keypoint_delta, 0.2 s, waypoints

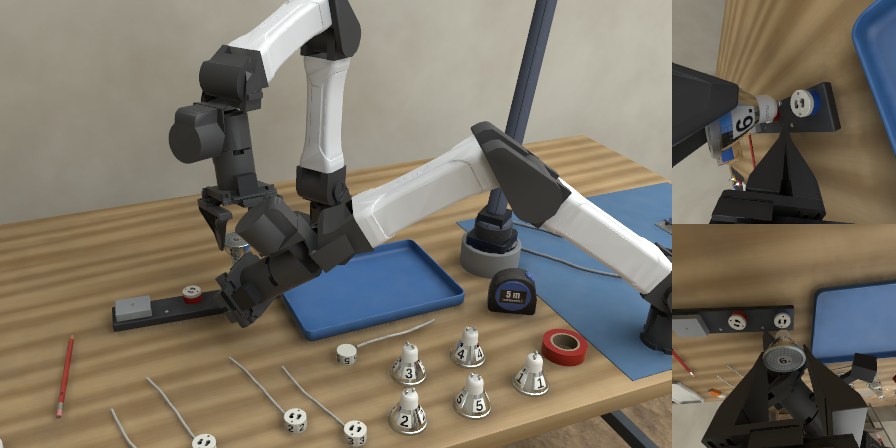R -151 535 933, 11 97 -24, 89 1 46, 49. L -167 604 896, -76 59 26, 55 80 -22, 0. Camera 643, 0 48 88, 100 0 0

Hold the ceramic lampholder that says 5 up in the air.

R500496500504501502495501497 L521483492528536489483474512
